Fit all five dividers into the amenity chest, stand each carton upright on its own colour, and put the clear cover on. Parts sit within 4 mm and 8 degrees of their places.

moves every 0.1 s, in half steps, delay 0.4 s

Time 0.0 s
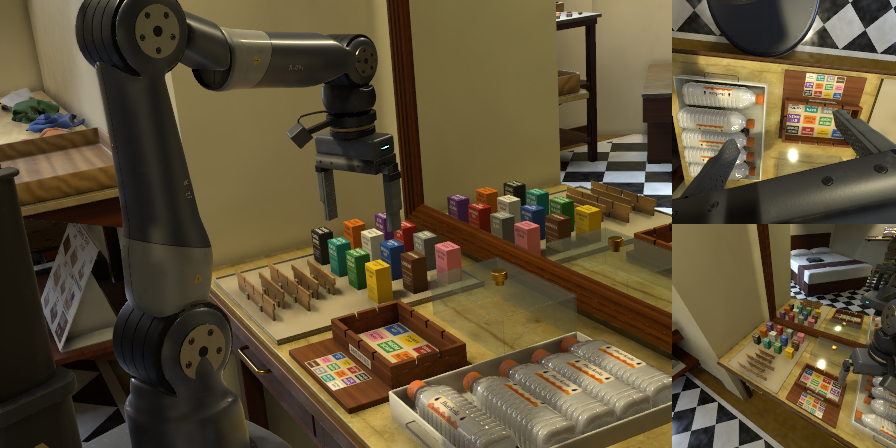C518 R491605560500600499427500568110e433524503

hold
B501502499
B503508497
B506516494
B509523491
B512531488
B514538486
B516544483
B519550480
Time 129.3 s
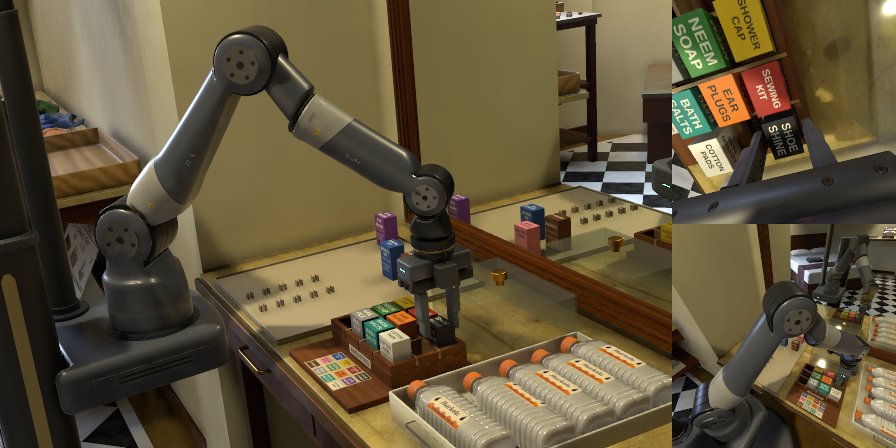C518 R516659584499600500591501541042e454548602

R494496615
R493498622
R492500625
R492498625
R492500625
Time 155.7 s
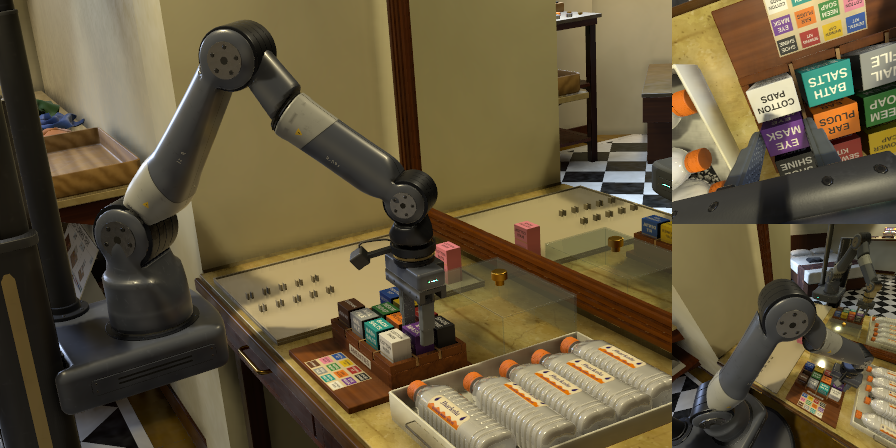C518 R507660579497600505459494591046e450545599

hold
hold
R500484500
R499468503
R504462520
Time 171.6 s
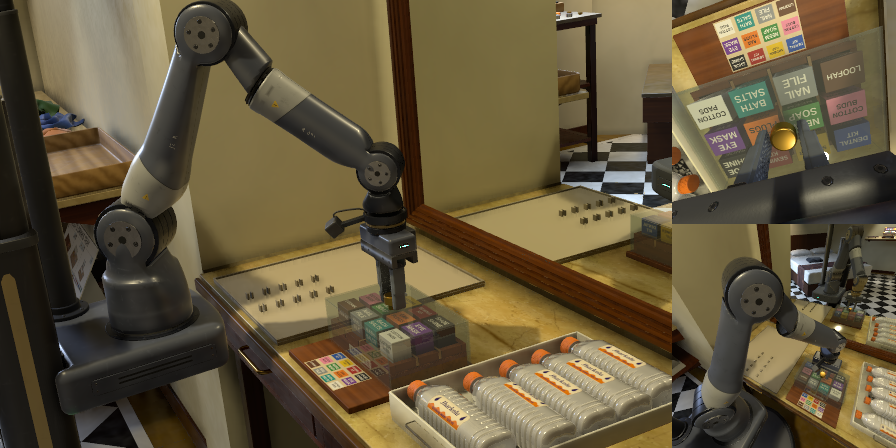C518 R499653597499600500459499591037e440536610

R494446497
R486428494
R469426485
R454440477
R457458480
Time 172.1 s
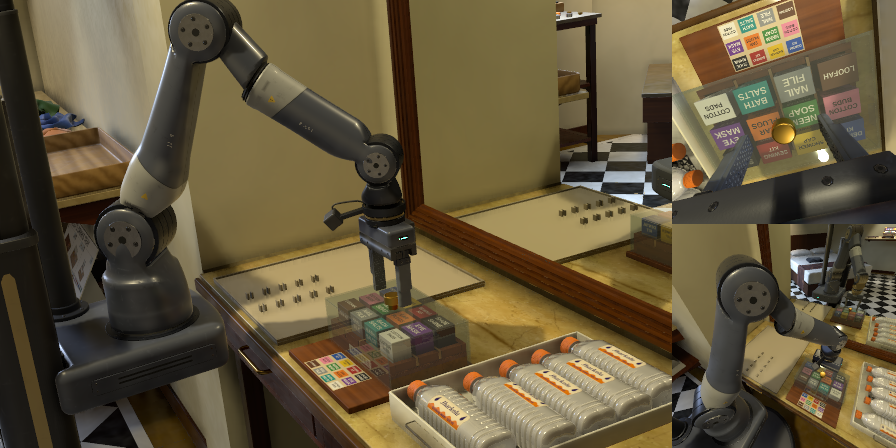C518 R499648597499600500459499591080e438535610

R470474487
R486488494
hold
hold
hold
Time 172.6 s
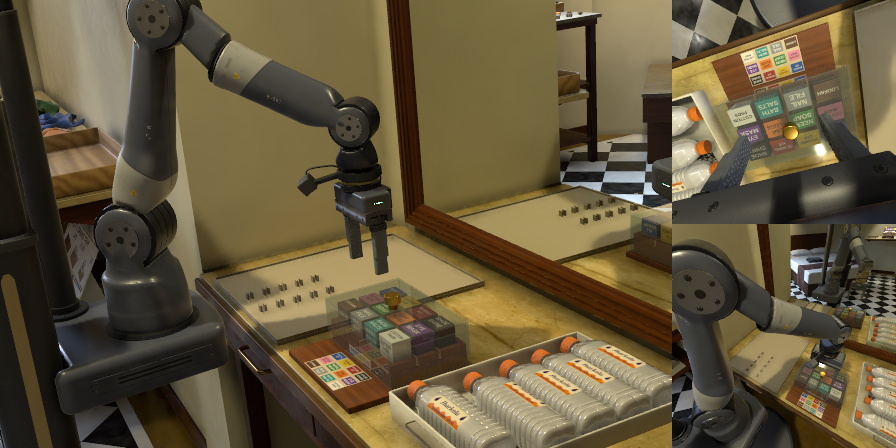C518 R490632593500600500459499591080e423528612

hold
hold
hold
hold
hold
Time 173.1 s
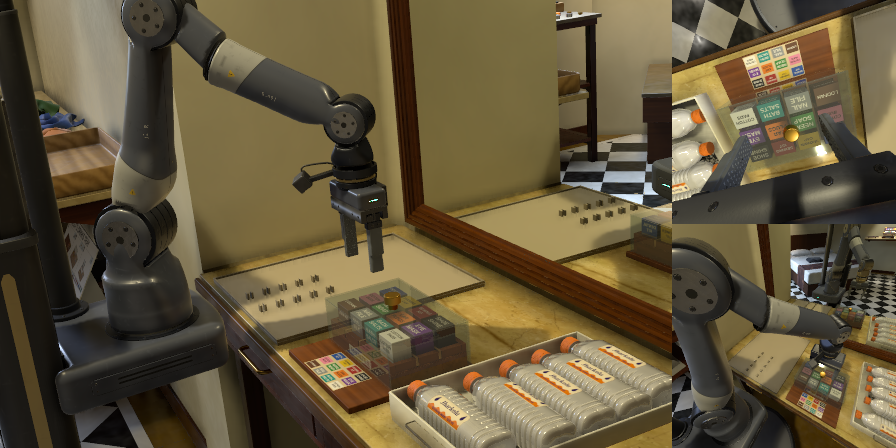C518 R489632593499600500459499591080e421528612

hold
hold
hold
hold
hold
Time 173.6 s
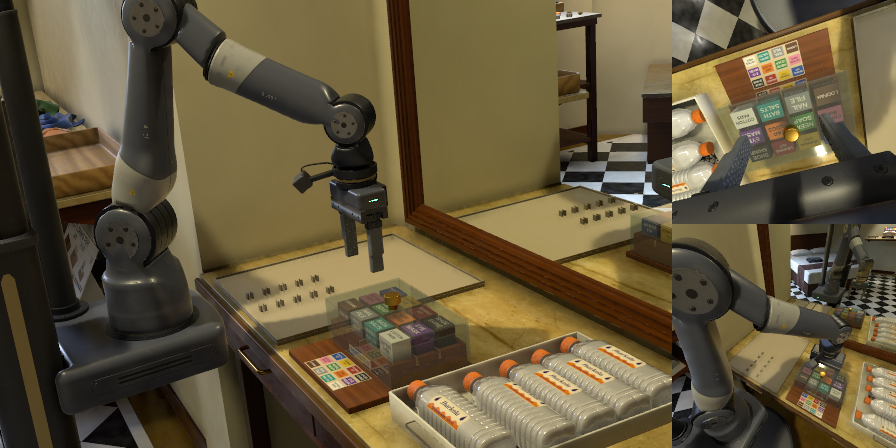C518 R489632593499600500459499591080e421528612

done
